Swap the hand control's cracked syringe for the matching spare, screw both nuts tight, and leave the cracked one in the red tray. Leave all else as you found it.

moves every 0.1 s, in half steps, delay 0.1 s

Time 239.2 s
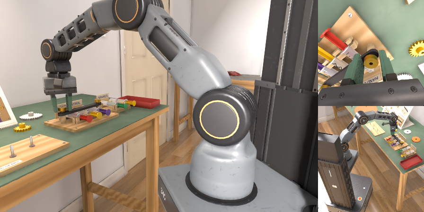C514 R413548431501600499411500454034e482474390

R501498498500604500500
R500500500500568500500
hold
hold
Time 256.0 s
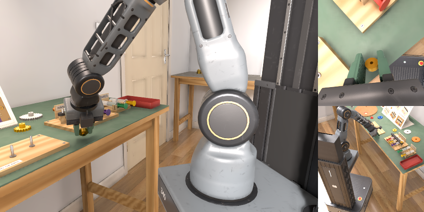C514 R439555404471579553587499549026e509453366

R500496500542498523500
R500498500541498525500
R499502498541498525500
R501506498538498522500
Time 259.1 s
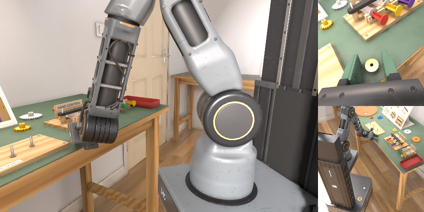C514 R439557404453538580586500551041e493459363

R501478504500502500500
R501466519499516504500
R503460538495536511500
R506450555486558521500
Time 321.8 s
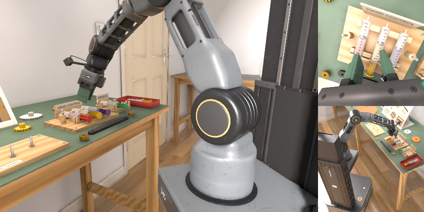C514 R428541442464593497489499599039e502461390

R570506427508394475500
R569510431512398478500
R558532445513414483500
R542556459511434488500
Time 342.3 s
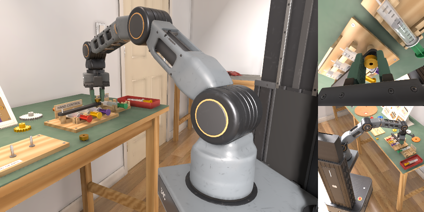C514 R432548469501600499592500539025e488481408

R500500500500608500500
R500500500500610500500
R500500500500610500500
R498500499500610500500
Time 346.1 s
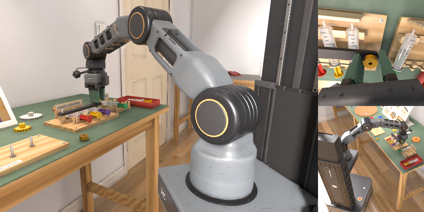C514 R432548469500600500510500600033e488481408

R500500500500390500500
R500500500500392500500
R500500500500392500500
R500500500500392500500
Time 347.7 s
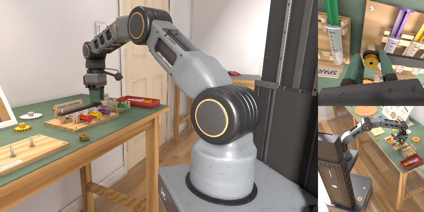C514 R432548469500600500500500400033e488481408

R500500500500390500500
R500500500500392500500
R500500500500392500500
R500500500500392500500
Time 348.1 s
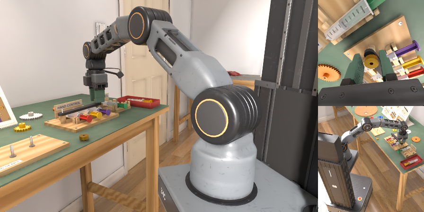C514 R432549469500600499572499430033e488481408

R500500500500398500500
R500498500500436500500
R500500500500476500500
R500500500
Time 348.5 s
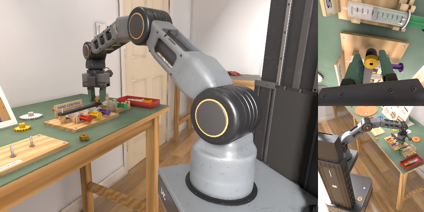C514 R432548469501600499599499490033e488481408

R500500500500500500483
hold
hold
hold
hold
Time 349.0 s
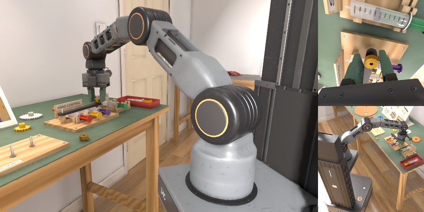C514 R432548469501600499600499492032e488481408

hold
hold
hold
R500500500502546501500
R500500500502590501500
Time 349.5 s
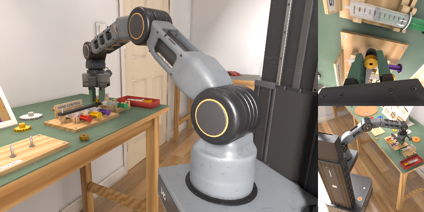C514 R432549469501600499600499492026e488481408

R500500500500606500500
R498500499500608500500
R498500499500610500500
R498500499500610500500
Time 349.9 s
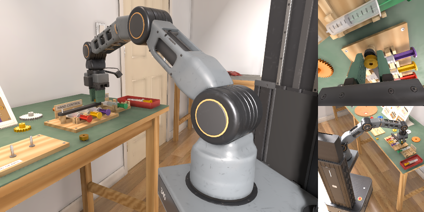C514 R433549469501600499562499421025e488481408

R498500499500608500500
R498500501500608500500
R498500501500610500500
R498500501500610500500
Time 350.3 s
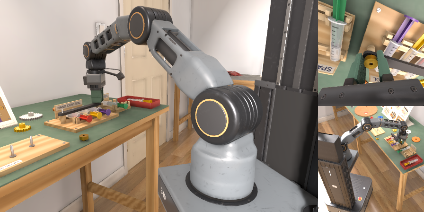C514 R433549469501600499497499400025e488481408

R498500501500610500500
R498500501500610500500
R498500501500608500500
R498500501500610500500
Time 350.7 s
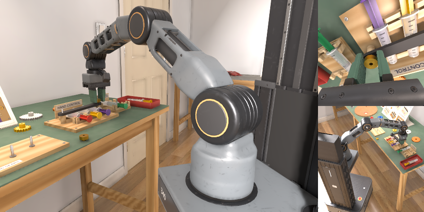C514 R432549468501600499425500433025e488481408

R499500504500610500500
R499500504500608500500
R499500504500608500500
R499500502500608500500
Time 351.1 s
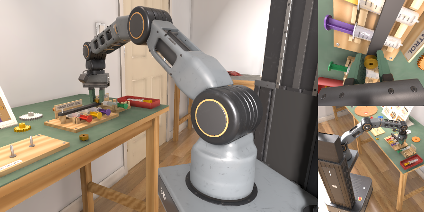C514 R432549468501600499400501509025e488481408

R499500502501608498500
R499500502501608498500
R499500502500608500500
R501500502500610500500
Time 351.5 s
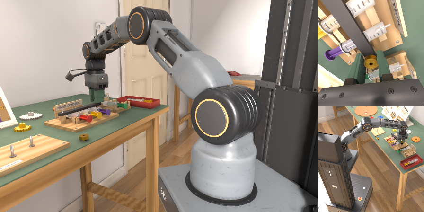C514 R432549468501600499445501583025e488481408

R501500502500608500500
R501500502500608500500
R502500501500610500500
R502500501500602500510
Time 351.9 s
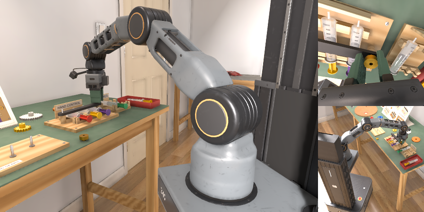C514 R432549469500600499512501599025e488481408

R502500501500564500508
hold
hold
hold
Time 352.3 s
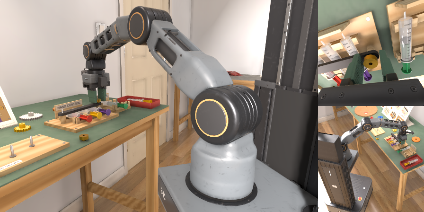C514 R432549469500600499557500582035e488481408

hold
hold
hold
R500500500500456500500
R500500500500412500500
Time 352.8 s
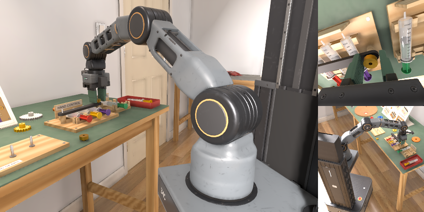C514 R432549469500600499547500588033e488481408

R500500500500392500500
R500500500500390500500
R500500500500392500500
R500500500500390500500
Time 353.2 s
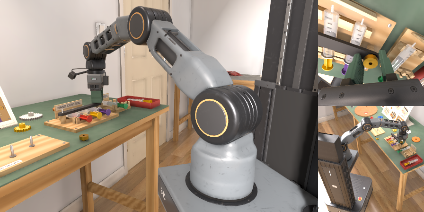C514 R432549469500600499469501595033e488481408

R500500500500392500500
R500500500500392500500
R500498500500392500500
R500498500500390500500
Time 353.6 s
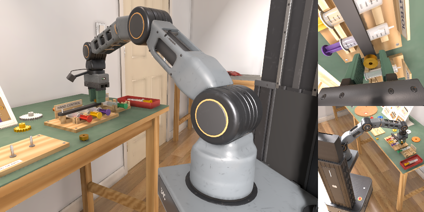C514 R432549469501600499410501543033e488481408

R500500500500392500500
R500500500500392500500
R500500500500392500500
R500500500500392500500
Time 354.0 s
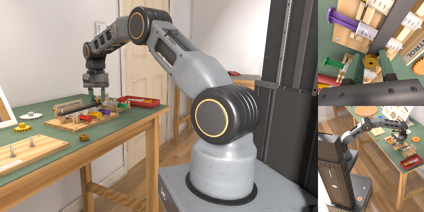C514 R432549469501600499406500465033e488481408

R500500500500392500500
R500500500500390500500
R500500500500390500500
R500500500500392500500
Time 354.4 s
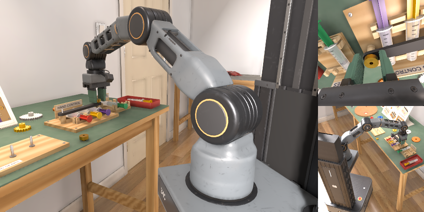C514 R432549469501600499451500413033e488481408

R500500500500390500500
R500500500500390500500
R500500500500392500500
R500500500500392500500
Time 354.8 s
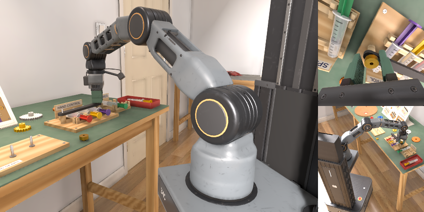C514 R432549469501600499529499404033e488481408

R500498500500390500500
R500498500500392500500
R501500498500392500500
R499500498500400500500
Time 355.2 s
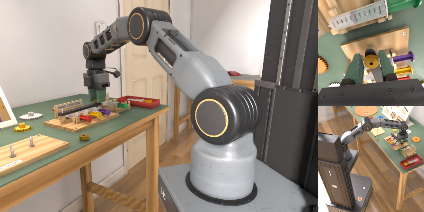C514 R432549469501600499589499455033e488481408

R498500499500436500500
hold
hold
R502500501500500500483
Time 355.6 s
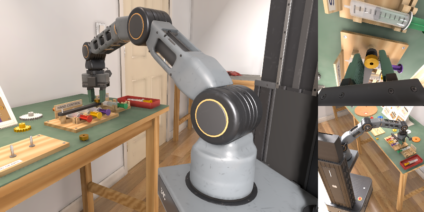C514 R432549469501600499600499492033e488481408

hold
hold
hold
hold
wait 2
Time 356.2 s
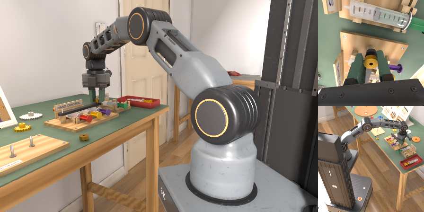C514 R432549469501600499600499492026e488481408

hold
R500500500502546501500
R500500500502590501500
R498500499500608500500
R498500499500608500500
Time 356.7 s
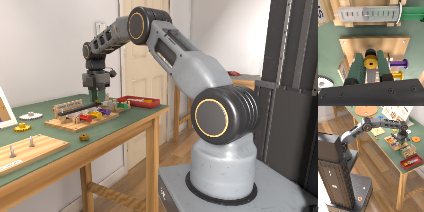C514 R432549469501600500592499460026e488481408

R498500499500608500500
R498500499500610500500
R498500499502610501500
R498500501502610501500
